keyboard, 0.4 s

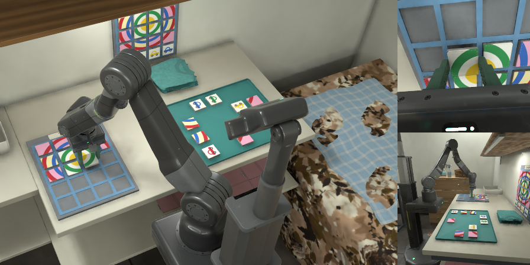R -273 1429 1172, 0 100 0, -88 0 -47, 50. Base. Camera 1473, 5 74 68, 100 -7 0

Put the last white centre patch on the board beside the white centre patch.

> a1 f2 s1 x3
